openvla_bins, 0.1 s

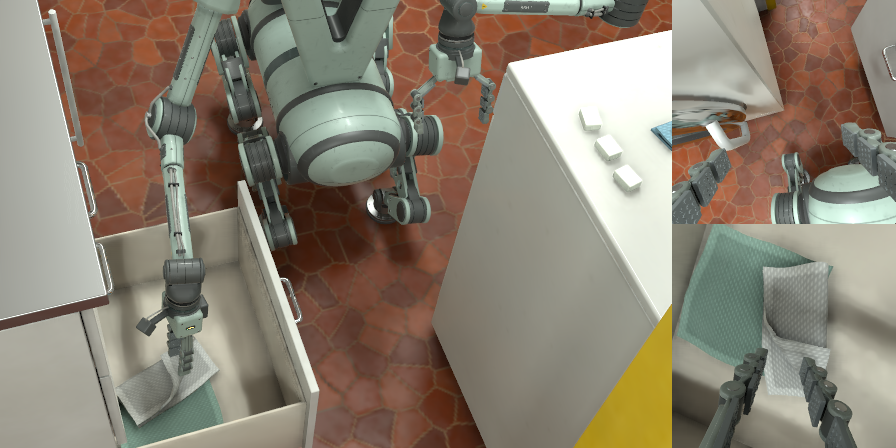R -306 261 1919, -14 72 68, -47 -65 59, 40. L 215 -182 1832, 2 82 58, -96 17 -21, 116. Camera 1964, 7 -58 -81

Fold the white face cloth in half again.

126 126 130 132 121 117 87 128 128 128 128 128 128 255
